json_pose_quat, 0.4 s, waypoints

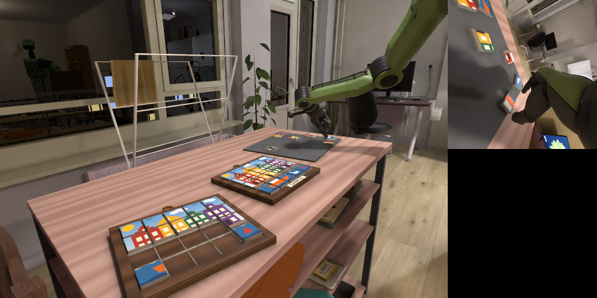R 251 -548 64, -53 9 -85, -26 -96 7, 34, tips 15 13 125, 15 81 126, 6 44 74, -10 40 66. Base. Camera 538 595 335, 15 -95 -29, -99 -14 -5
{"arm": {"position": [0.251, -0.548, 0.064], "rotation": [0.005, -0.951, 0.136, 0.277], "gripper": 0.034, "thumb": [0.015, 0.013, 0.125], "index": [0.015, 0.081, 0.126], "middle": [0.006, 0.044, 0.074], "ring": [-0.010, 0.040, 0.066]}, "base": [0.000, 0.000, 0.000]}

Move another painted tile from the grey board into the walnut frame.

{"arm": {"position": [0.252, -0.548, 0.065], "gripper": 0.035, "thumb": [0.016, 0.013, 0.125], "middle": [0.006, 0.044, 0.073]}, "base": [0.000, 0.000, -0.026]}
